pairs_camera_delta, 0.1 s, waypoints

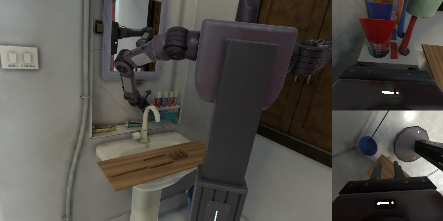R 399 56 1154, -12 94 32, -18 29 -94, 34. L -52 18 1487, 66 40 64, 55 32 -77, 88. Base. Camera 623, 11 -94 -31

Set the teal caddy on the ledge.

R: position x=+0 y=+0 z=-1 rotation rx=-0.5 ry=-0.1 rz=+0.2 | L: position x=-4 y=+20 z=+7 rotation rx=+0.1 ry=-0.1 rz=+0.1 grip=-6 | base forward=+0 left=+0 turn_left=-0.1
